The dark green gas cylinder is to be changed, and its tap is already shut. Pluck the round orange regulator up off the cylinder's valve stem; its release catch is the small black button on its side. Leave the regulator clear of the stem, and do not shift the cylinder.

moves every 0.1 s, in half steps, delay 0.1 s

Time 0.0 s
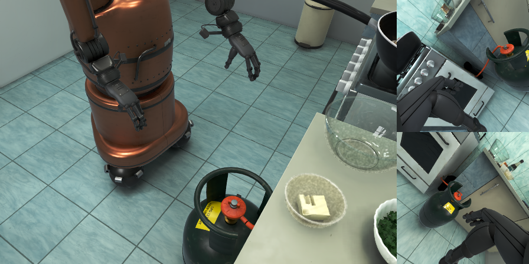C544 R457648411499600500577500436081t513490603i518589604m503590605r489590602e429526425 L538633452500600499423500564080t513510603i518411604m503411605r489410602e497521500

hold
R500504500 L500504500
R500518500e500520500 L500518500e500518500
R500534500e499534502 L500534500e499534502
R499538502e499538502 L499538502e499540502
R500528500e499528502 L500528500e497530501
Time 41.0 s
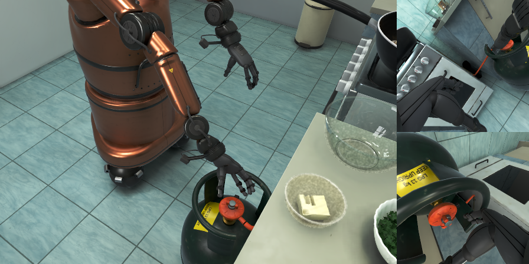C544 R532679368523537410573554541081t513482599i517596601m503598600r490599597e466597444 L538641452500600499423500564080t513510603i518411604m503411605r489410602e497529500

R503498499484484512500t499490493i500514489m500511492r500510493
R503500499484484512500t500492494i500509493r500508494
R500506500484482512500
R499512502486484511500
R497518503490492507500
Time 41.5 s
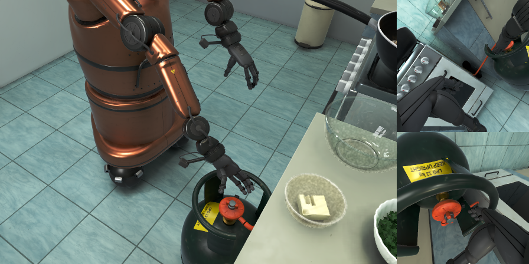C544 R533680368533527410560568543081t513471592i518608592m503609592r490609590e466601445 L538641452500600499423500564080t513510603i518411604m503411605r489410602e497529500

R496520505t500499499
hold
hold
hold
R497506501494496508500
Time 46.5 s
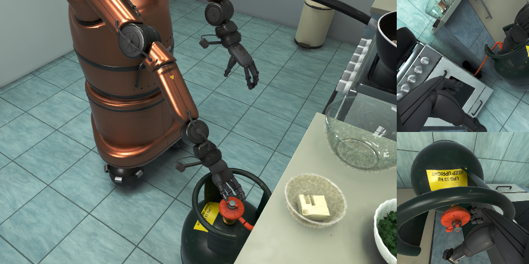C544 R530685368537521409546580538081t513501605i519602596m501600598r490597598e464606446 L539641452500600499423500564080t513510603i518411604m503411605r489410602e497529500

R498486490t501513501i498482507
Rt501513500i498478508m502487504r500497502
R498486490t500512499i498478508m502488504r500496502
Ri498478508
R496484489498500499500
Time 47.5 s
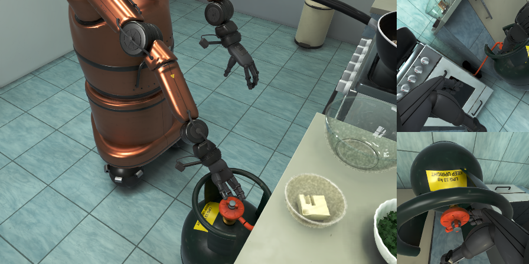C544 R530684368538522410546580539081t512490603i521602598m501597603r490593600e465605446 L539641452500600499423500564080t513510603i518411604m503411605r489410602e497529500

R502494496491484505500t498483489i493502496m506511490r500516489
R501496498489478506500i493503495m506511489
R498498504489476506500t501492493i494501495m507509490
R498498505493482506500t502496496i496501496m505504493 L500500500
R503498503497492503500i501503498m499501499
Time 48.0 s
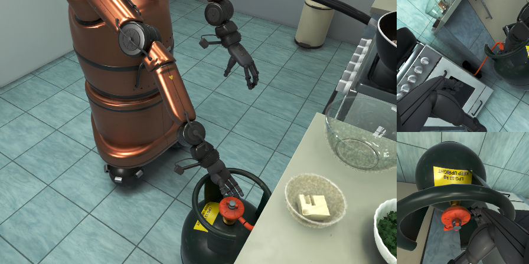C544 R530684368550517415536585539081t512471592i515604593m506610590r490609590e464604446 L538641452500600499423500564080t513510603i518411604m503411605r489410602e497529500

Ri502504500m498498503
Ri503503500m498497504
R499498502m498498503
R502498505m499499501
R508498508
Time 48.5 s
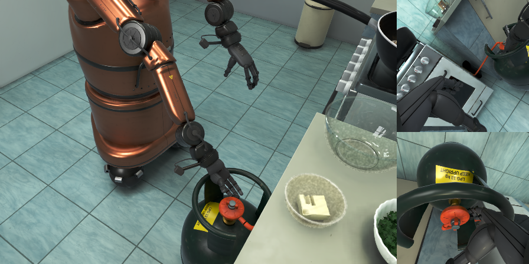C544 R531684369552517416535585539081t513470590i517608591m504609592r490609589e465604446 L539641452500600499423500564080t513510603i518411604m503411605r489410602e497529500

R508496508
R508494508 L499498502
R507494505
hold
hold
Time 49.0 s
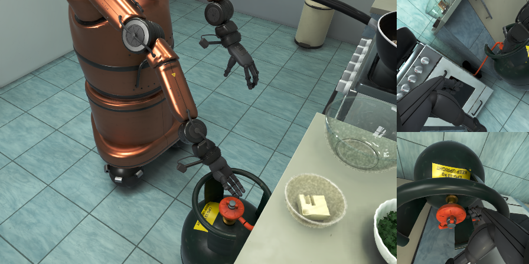C544 R533683370552517416535585539081t513470590i518608591m504609592r490609589e466603447 L538641453500600499423500564080t513510603i518411604m503411605r489410602e497529500

R507496499
R512494499t500503503i500496503m500496503r500496503
R507496499t500502502i500498501m500499501
Rt500506504i500496502m500498501
Rt500502502i501500500
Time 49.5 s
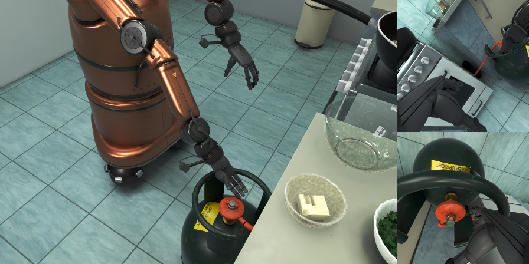C544 R534682370552517416535585539081t513472592i518606593m504607594r490606592e465605446 L538641453500600499423500564080t513510603i518411604m503411605r489410602e497529500

Rt500503502i500498502m500498501
Rt500506504i500495503m500497502
Rt500510505i499492504m500495502
Rm500496502r500495504
Rt500505502i500495503r500494504
R497496497t500503502i500495503m500498501
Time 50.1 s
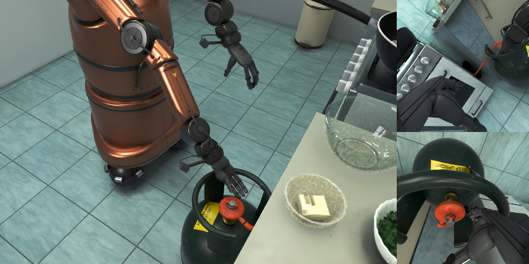C544 R534682370552517416535585539081t513483599i517602595m504602596r490603594e465605446 L539641453500600499423500564080t513510603i518411604m503411605r489410602e497529500

R496494494t500503502i500494504
Rt500504502i500493504m500498501r500499501
Rt500504502i500491505m500498502r500498501
Rt500505501i500490505m500497502r500497502
Rt500505501i500489505m500496502r500496502
R499496497t500484492i500503498m500507497r500508495
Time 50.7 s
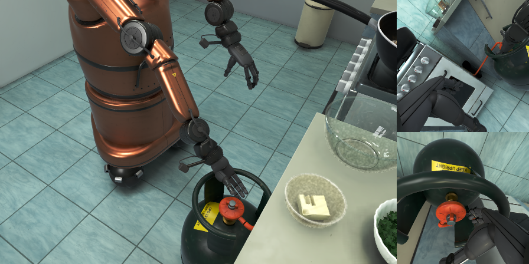C544 R534682370552517416535585539081t513491602i517602596m504598599r490597598e465604446 L539641452500600499423500564080t513510603i518411604m503411605r489410602e497529500

R496496500i500504497m500508496r500509494
R493498501t500487494i500501500m500505499r500506496
Ri501497502
R497500501t499503502i501499501m500495504r500495504 L500500500
R496498498t499504503i501497502m500497502r500494504
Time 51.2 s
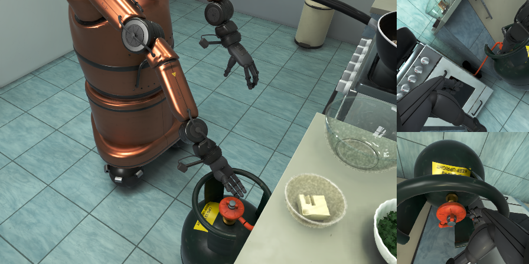C544 R533682370552517416535585539081t513477596i517606594m504603598r490603594e466603447 L538641452500600499423500564080t513510603i518411604m503411605r489410602e497529500

R495496496t500503502i501495503m500498500r500494504
R495496496t500509504i501490505m500498500
Rt501510504m500498500
R497496497t501515505i500487506m500496501
Rt501515505i500486507m500496501
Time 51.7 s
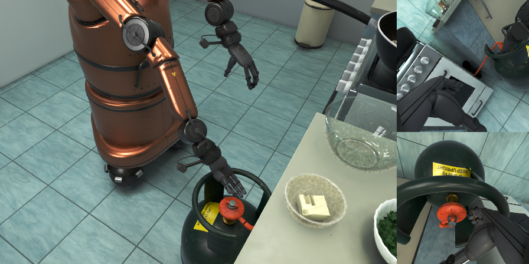C544 R533682370552517416535585539081t513488601i517604595m504599599r490597598e466602447 L539641452500600499423500564080t513510603i518411604m503411605r489410602e497529500

R497494497t500515503i500484507m500495501r500499501
Rt500511502i500484507m500496501r500498501
Rt500508501i500484507m500496502r500498502
Rt500505501i500483507r500497501
Rt500505500i500482507m500497502r500497502
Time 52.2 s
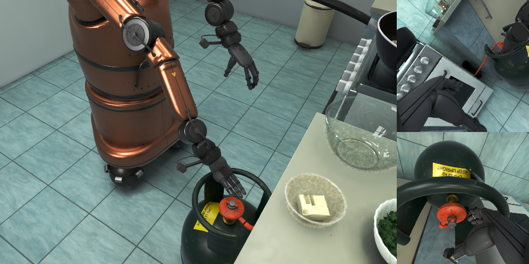C544 R533682370552517416535585539080t513505605i517602596m504593601r490595599e466602447 L539641452500600499423500564080t513510603i518411604m503411605r489410602e497529500

Rt500505500i500481508m500496502r500496502
Rt500504500i500481508m500496502
Rt500504501i500479509m500494503r499496502
Rt500501501i500480508
R498488490t500492501i500483508m500498502
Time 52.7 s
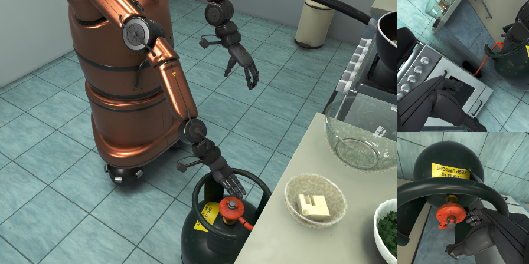C544 R532683370552518416535585540071t513510606i517601598m504586604r489590602e467602447 L539641452500600499423500564080t513510603i518411604m503411605r489410602e497529500

R499486488t499485499i501484507r500497500
R499486488t500484498i501484507r500497500
Rt500489498i501480509
Ri501476510
Ri502472511
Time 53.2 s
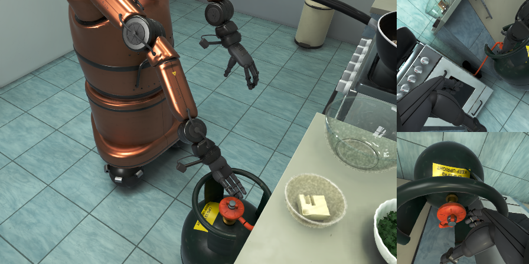C544 R532682370552518417534585540081t513493604i516603597m504586605r489587602e467601446 L539641452500600499423500564080t513510603i518411604m503411605r489410602e497529500

Ri502469511
R497492488i503468509
R497494488t500490495i504482505m500512495r500511495
R496496489t500489495
R497500492i505486502m500511495r500511495
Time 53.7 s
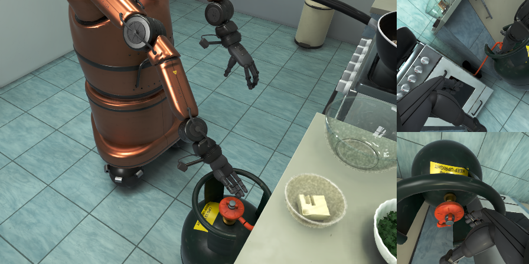C544 R533681371553518417535584541081t513487602i514595601m503594602r489594599e467601447 L539641452500600499423500564080t513510603i518411604m503411605r489410602e497529500

R498504495t500488493i507498497m500515490r500514491
R494504493t500487491i507501496r500512492
R491506492497500501500i507504495
R486510492i507505495
R484510491499500502500i506505497
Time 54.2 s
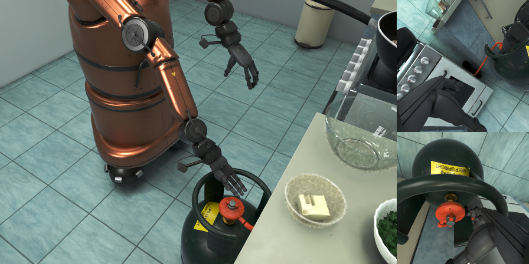C544 R533683370553517417536584540081t513471592i518601593m503609592r489609590e466603446 L538641452500600499423500564080t513510603i518411604m503411605r489410602e497529500

R486508492i506504498
R492504494500498500500i499505499
R493504497i496505499
R496502498i495503499
hold
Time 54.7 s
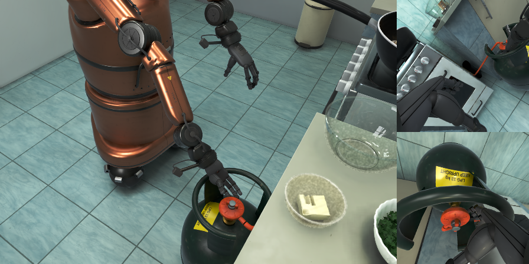C544 R530684369553518417535585540081t513471591i520607591m503609592r489609590e464605445 L539641453500600499423500564080t513510603i518411604m503411605r489410602e497529500

hold
hold
R499498497t500503502i499497503m500496503r500497502
Rt500506504i499499501m500498501
Rt500502502i500498503m500497503
Rt500506504i500497502m500497501
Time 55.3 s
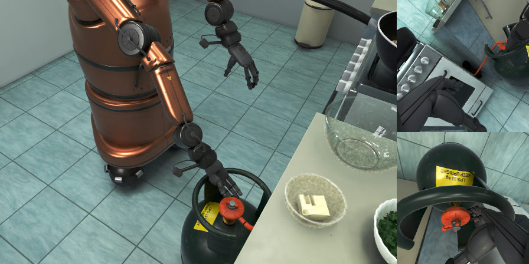C544 R530684368553518417535585540081t513474593i517606593m503607594r489606591e463605445 L538641452500600499423500564080t513510603i518411604m503411605r489410602e497529500

Rt500516508i500491505m500494503
Rt501525510i499486506m500491503r500496503
Rt501517507i500491504m500494502
Rt501518505i500489504m500493502
Rt501516503i500489504m500494502
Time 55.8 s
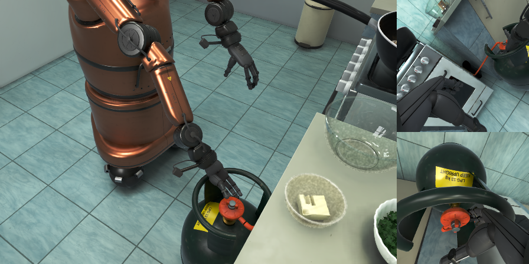C544 R530685369553518417535585540081t513495603i517597598m504602596r489603594e463605445 L539641452500600500423500564080t513510603i518411604m503411605r489410602e497529500

Rt501517503i499487505m500490504r500496503
Rt500511501r500495503
Rt500507500m500491504r500495503
R498488495t500502499
R497486492t500502499
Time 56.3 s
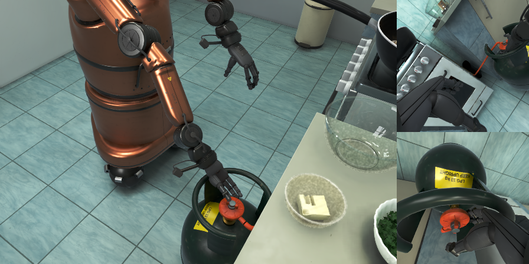C544 R530685369553518417534585541070t514513606i518594600m504598599r489598598e464605445 L539641452500600500423500564080t513510603i518411604m503411605r489410602e497529500

R498486490t500499500m499493502
R496484489t501500500i500489503
R496484489t499471496i501493505m499490507r500493504
Rt499476497i501494505m499488508r500492505
R498484490i500486507m499486508r501492505
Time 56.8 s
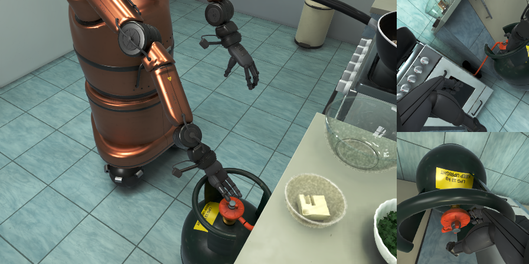C544 R529685368553518417534585541081t514502606i518599599m504599601r489596599e464604445 L539641452500600500423500564080t513510603i518411604m503411605r489410602e497529500

Ri500482507m498484506r501493504
Ri499480507m498482505r502493503
Rt500495498i499486506m498490501r502501499
R500486489t500492496i499490504m498491500r502503497
R501488494i499490504m498492499r503501497
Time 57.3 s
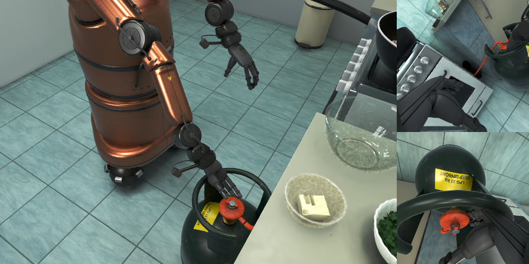C544 R529685369554519418534584542081t513488602i518598600m504597604r488592602e464604445 L539641452500600500423500564080t513510603i518411604m503411605r489410602e497529500

R501490498t500488494i499501498m497505492r503515488 L499498502
R502492501t499487491i499505495m498507490r503515487
R504490502t498490493m498508490r502515487
R508490501t498494495i500507492m498506493r499506495
R506494501t500498497i500507493m498504495r498502500 L500500500
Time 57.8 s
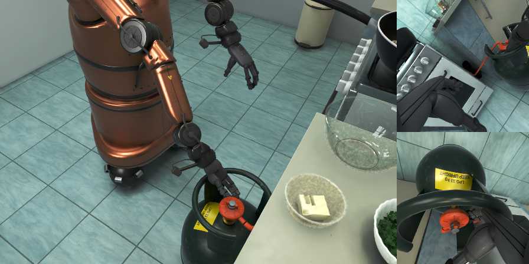C544 R530684369553518417535585540081t512472593i517601597m503605593r491609588e465603446 L538641452500600499423500564080t513510603i518411604m503411605r489410602e497529500

Rm500503498
Ri500503498m501502501r499499502
Rm502501503r500499501
hold
R501502498
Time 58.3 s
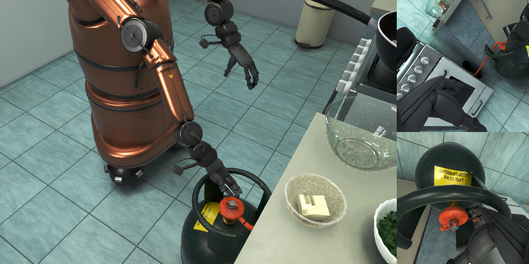C544 R530684369553518417535585540081t512470590i517608591m503609592r489609589e465603446 L539641452500600499423500564080t513510603i518411604m503411605r489410602e497529500

Rt500502503i500497503m500497503r500497502
R499502497t500506505i500498502m500498501 L500498500
R499500497t500502502m500498502
Rt500508504i500496502m500497501
Rt501500500i501496503m500496503r500497503
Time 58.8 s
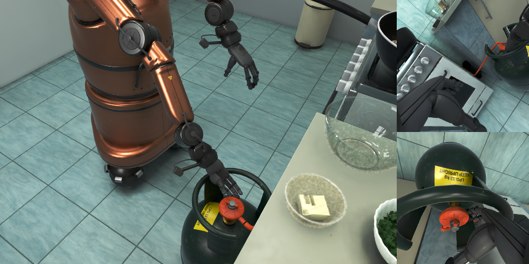C544 R530684369553518417535585540081t512474594i517606593m503606594r490607591e464605445 L539641452500600499423500564080t513510603i518411604m503411605r489410602e497529500

R501498498t500501501r500497503
R499498497i500501500m500501500r500495504
R497496497t500508504i500496501m500497500
R497494497t501514507i499493503m500495501
R497494497t501523509i499488505m500492503
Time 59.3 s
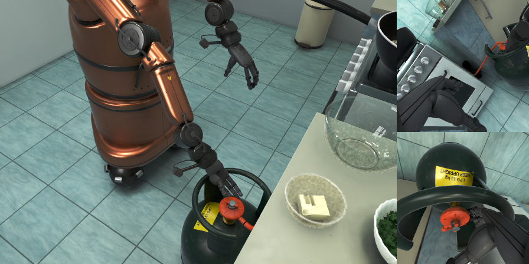C544 R530684368553518417535585540081t513479597i518602595m503605595r490602595e464605445 L539641452500600499423500564080t513510603i518411604m503411605r489410602e497529500

R498492495t501520507i500489505
R498488495t501517504i500488504m500493502
R499486493t501514503i500487505m500492502
Rt501514502i500482507m500487505r500496503
Rt501514500i500481507m499487505r500495503
